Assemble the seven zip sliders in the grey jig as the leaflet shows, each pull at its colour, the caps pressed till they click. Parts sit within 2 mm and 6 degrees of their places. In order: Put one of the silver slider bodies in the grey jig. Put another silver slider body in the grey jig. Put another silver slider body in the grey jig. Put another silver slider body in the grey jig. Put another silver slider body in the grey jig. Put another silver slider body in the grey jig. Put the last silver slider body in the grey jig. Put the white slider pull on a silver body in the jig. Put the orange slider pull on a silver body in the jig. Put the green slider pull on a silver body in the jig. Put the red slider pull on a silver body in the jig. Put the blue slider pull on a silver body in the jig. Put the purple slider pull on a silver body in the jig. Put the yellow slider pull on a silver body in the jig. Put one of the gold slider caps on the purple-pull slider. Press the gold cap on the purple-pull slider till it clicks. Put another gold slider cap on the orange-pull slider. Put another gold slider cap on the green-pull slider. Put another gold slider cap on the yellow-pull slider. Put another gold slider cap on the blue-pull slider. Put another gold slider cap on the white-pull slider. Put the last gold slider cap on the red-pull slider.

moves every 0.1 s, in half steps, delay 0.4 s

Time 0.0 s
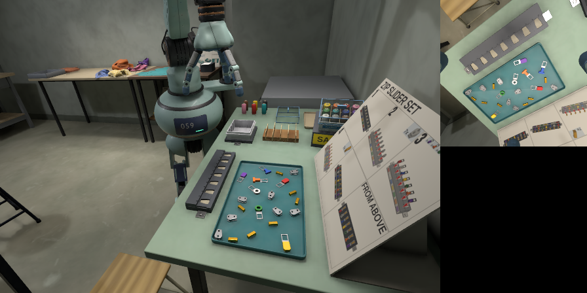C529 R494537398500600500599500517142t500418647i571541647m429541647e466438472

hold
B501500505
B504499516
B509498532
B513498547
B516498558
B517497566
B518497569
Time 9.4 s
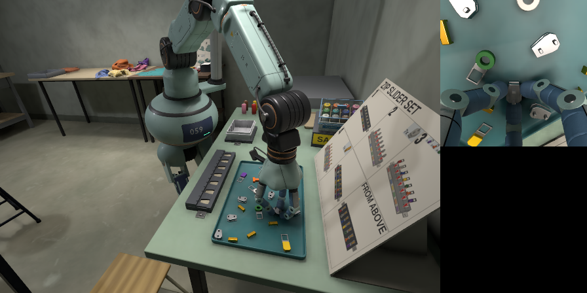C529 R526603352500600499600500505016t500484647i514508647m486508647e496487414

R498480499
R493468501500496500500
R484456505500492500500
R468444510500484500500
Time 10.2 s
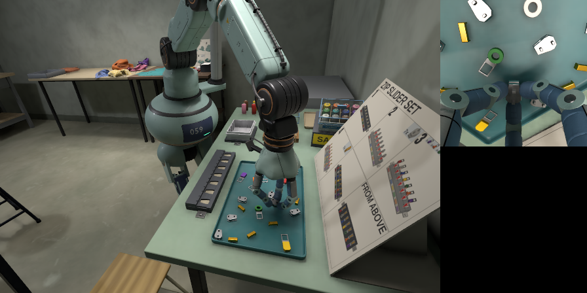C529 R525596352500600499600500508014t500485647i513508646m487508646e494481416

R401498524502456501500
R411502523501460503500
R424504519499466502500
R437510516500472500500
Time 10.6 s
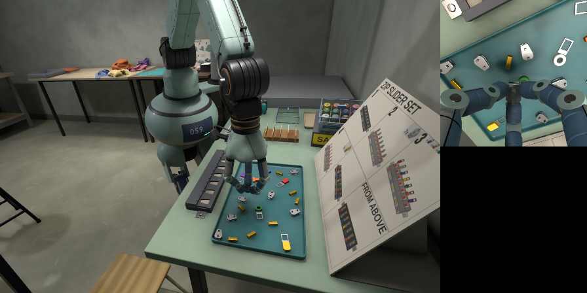C529 R508587357500600499594500534014t500485647i513508646m487508646e485469420

R450514512502478501500
R471518507501488503500
R487520502499494502500
hold
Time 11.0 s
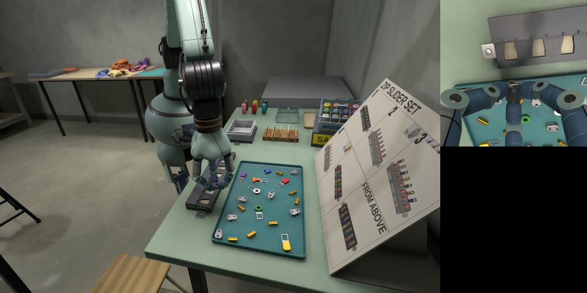C529 R487588362501600499578500562014t500485647i513508646m487508646e476463422

R500504500
hold
hold
R498508499
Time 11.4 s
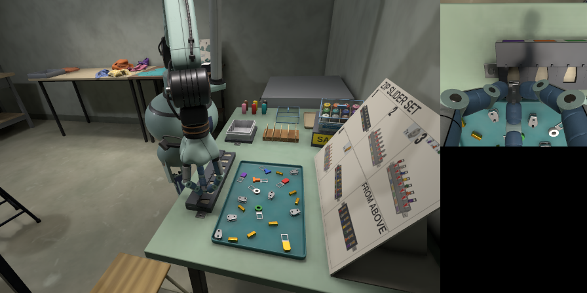C529 R482591363500600499572501569014t500485647i513508646m487508646e473463421

R498518499502498501500
R498526499
R500528500
R499524502t500505498i496495498
R500516500
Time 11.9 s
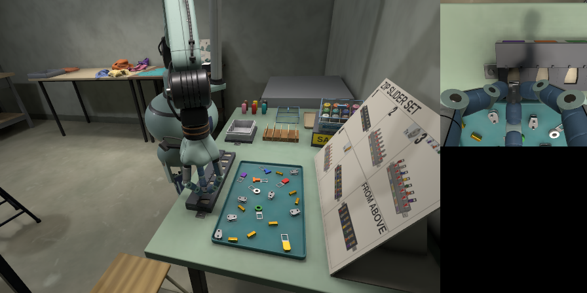C529 R481592363500600499572501569014t500485647i513508646m487508646e473464420

R500508500
hold
Ri494497497m504497498
hold
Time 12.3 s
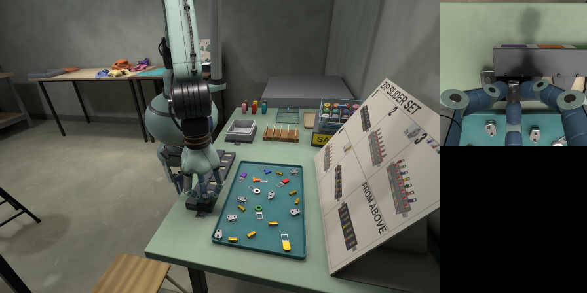C529 R481597363499600500572500570014t500485647i513508646m487508646e474467418

hold
R500502500500504500500
R500504500500506500500
hold
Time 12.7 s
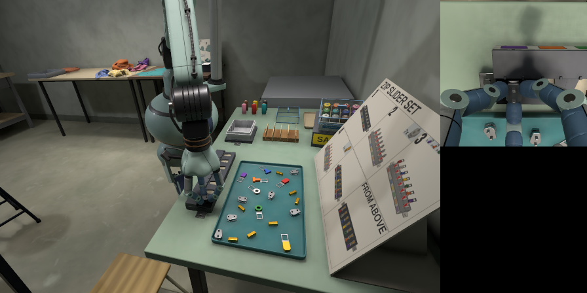C529 R481599363499600500572501570014t500485647i514507647m488508646e474468417

R500502500t500504498i496497498m503498498
Rt500501499i499499499m501499499
Rt500499500i501501500m499501500
Rt500497500i503502500m497502500
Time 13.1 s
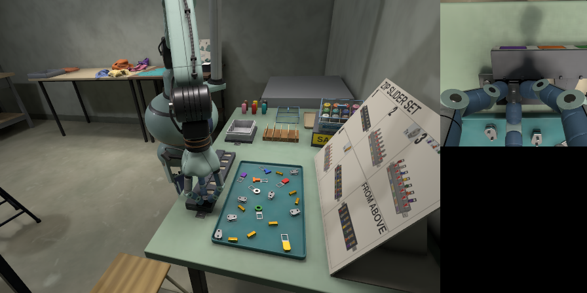C529 R481599363499600500573501568014t500485647i513508646m487507646e474468417

Rm498501500
Rt500498500
Rm499500500
Rt500499500
hold
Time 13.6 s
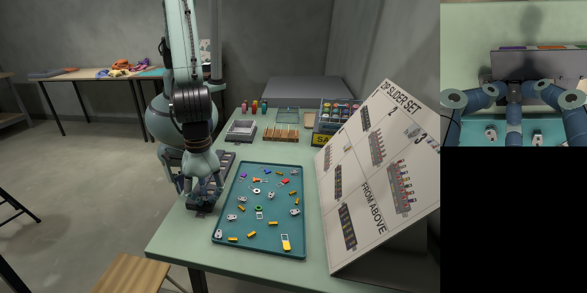C529 R481600363499600500574501568017t500483647i515509646m486509646e474468417

hold
R500488500
R504476500
R526476502500504500500
R553482503500506500500
R575490504500508500500
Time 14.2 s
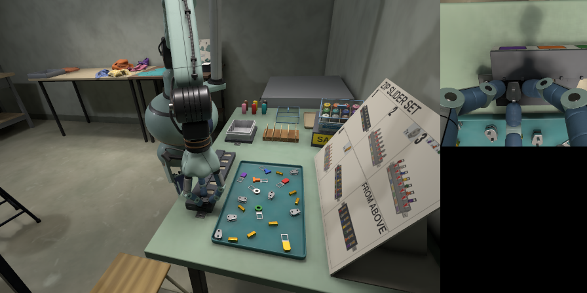C529 R481600363499600500574501568022t500481647i517510646m484509646e474468417

R583498506500510500500
R574506506501508498500
R563512504501506498500
R541518504500504500500
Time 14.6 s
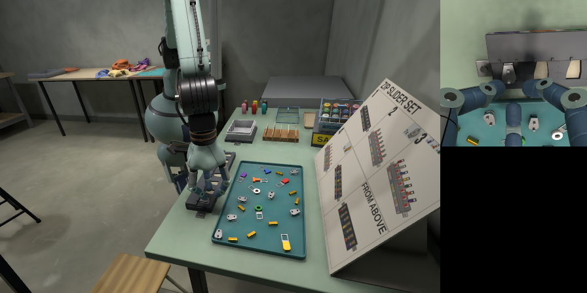C529 R487595364499600500575501566022t500481647i517510646m484509646e476466419

R521520502
R508514502499502497500
hold
R498500499500500500500
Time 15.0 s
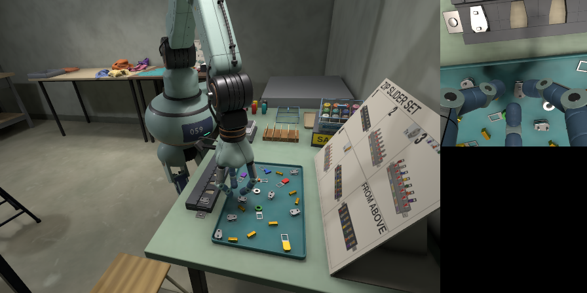C529 R503596365500600500579500561022t500481647i517510646m484509646e484469420

hold
hold
R500510500500502500500
R502520501500504500500
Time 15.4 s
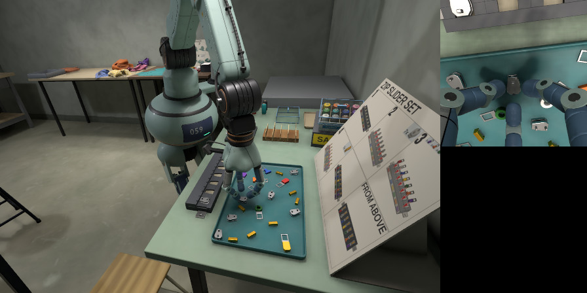C529 R506599365500600500580500560022t500481647i517510646m484509646e486471419

R503520499
R501516498t500505500i496498500m504498500
R500512500
Rt500505500i496498500
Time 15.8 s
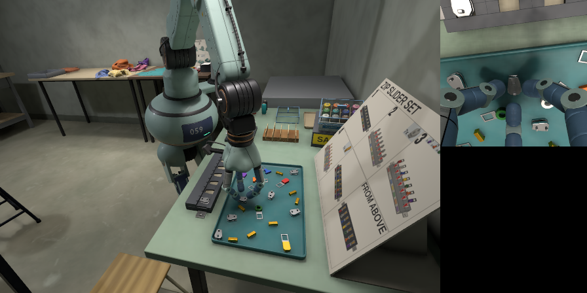C529 R506599365500600500580500560022t500481647i517510646m484509646e486471419

R500502500t500501500i499499500m500499500
R500502500t500503498i495497498m504498498
Rt500504498i494496497m505497497
Rt500505498m506497497
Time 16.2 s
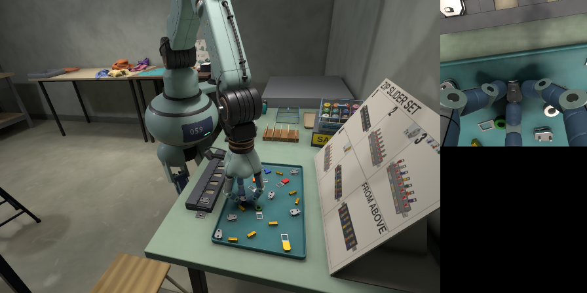C529 R506603365500600500581500559018t500483647i515509647m486508646e487474418

R500500500
R500496500
R500490500
R497482501t500504499i496497498m503498499
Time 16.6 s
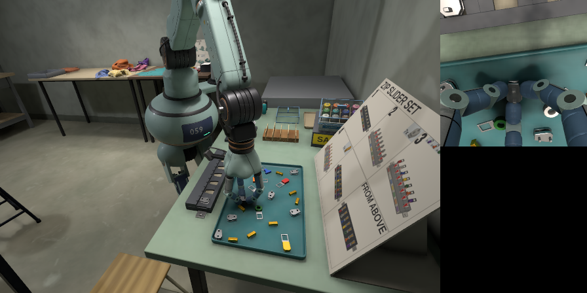C529 R506603365500600500581500559014t500485646i514508647m487507646e487474418

R486472504500498500500
R475466509500494500500t500504498
R455472517500492500500m504498498
R435486524500490500500
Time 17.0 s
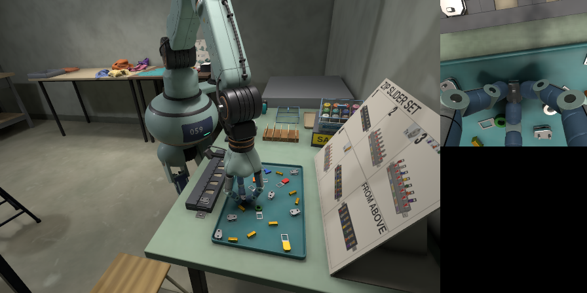C529 R506602365500600500581500559014t500485647i514508647m487507646e487473418

R430496524502488501500
R436500522502488501500
R448506517500492500500
R461512513500494500500
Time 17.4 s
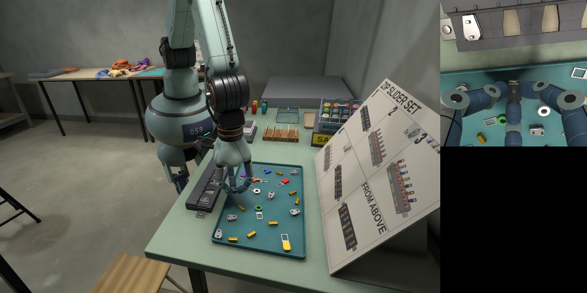C529 R498596368500600499578500563014t500485647i514508647m487507646e483467421

R480514508
R494514503
R500510500
hold
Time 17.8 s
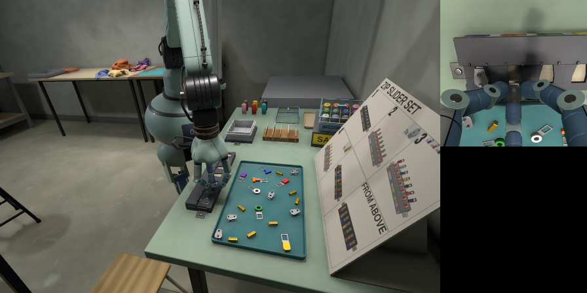C529 R486596372500600499573500568014t500485646i514508647m487507646e477463422

hold
hold
R500502500500502500500
R501502498500504500500
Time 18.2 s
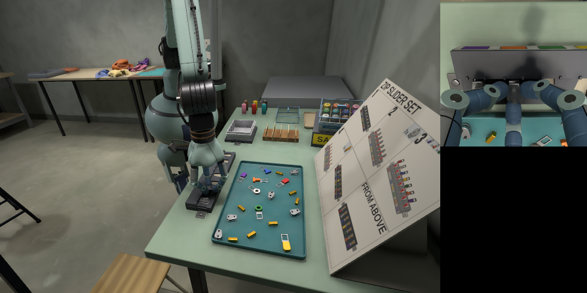C529 R484599373500600500572500569014t500485646i514508647m487507646e476464421

R501502498
R500502500t500503499i497497499m503499499
R500502500t500501500i499499500m501500500
Rt500499500i501501500m499501500
Rt500497500i502502500m497501500
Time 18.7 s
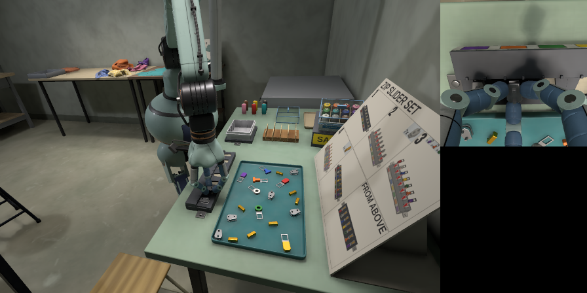C529 R484599373500600500574500568014t500485646i514508647m487507646e476464421

hold
hold
Ri501500500
hold
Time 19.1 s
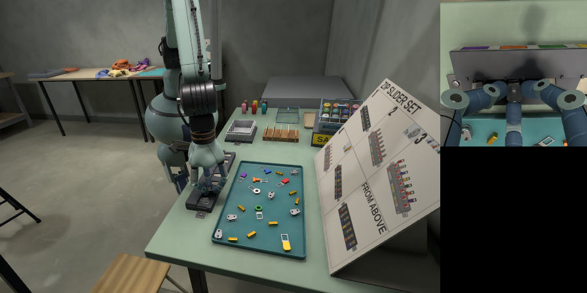C529 R484599373500600500574500568017t500484647i515509647m486508647e476464421

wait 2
R500488500
R502476501500506500500
R507476499500524500500t500499500
R514486499500546500500m499501500
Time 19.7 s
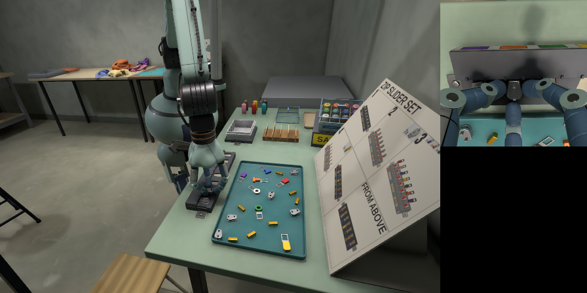C529 R484600373500600500574500568020t500482647i516510647m484509646e476464421

R522490498500568500500
R526492498500584500500
R529494497500596500500
R531496496500604500500
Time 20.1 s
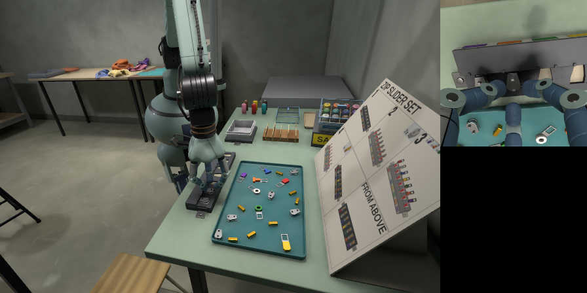C529 R485596373500600500579500562021t500482647i516510647m484509646e476462423

R532498495500606500500
R534498496500610500500
R534498496500610500500
R530500498500608500500
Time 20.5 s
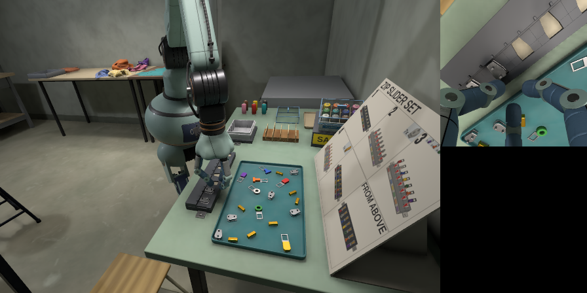C529 R490594372500600499600500505022t500481647i516510647m483509646e478462424

R531500496498610499500
R531500496498610499500
R531500496499608497500
R533500497499608497500
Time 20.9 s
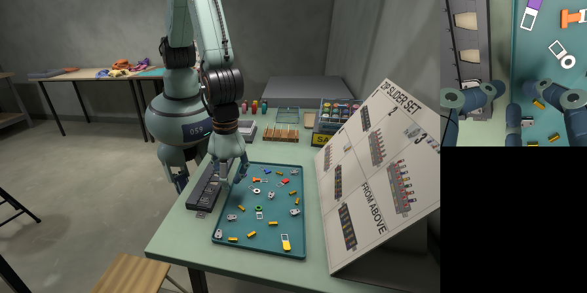C529 R497593371499600500572500431022t500481647i516510647m483510646e482463424

R531500496500608500500
R531502496500610500500
R533502497498610499500
R531502496498610499500
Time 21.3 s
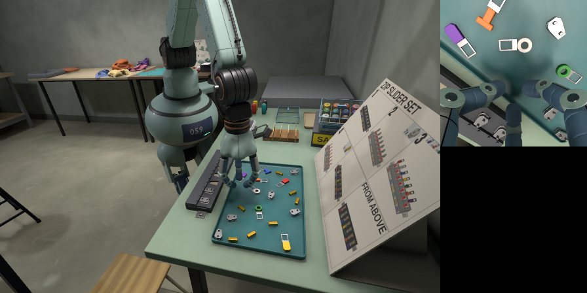C529 R505593370500600499488499401022t500481647i516510647m483510646e485464424

R531500496500610500500
R531502496500608500500
R531504496498606499500
R530508498498602499500
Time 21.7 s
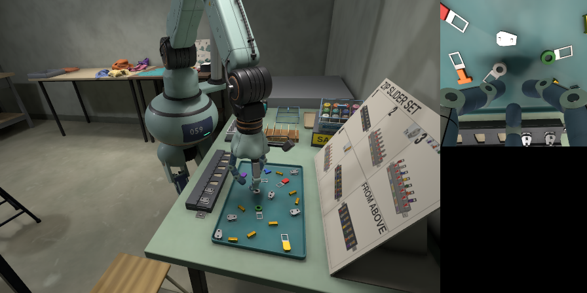C529 R512594370500600499419499442022t500481647i516510647m483510646e488466424

R527508496498590499500
R522510496500578500500
R520510497501566498500
R514512499498552499500
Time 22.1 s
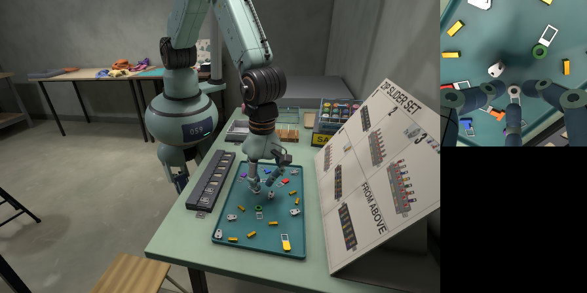C529 R519594369499600499402500518022t500481647i516510647m483510646e492469423

R510512498498538499500
R507512499500524500500
R503508499500512500500
R500504500
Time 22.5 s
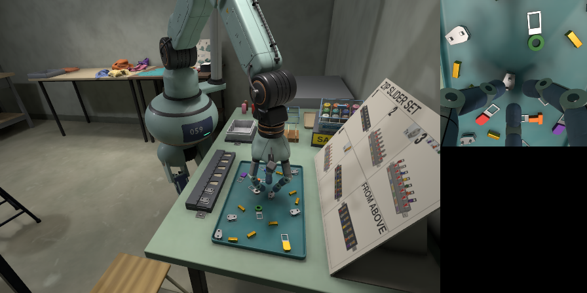C529 R524597368500600500426500567022t500481647i516510647m483510646e495472423

hold
hold
R501508498500494500500
R500518496500488500500
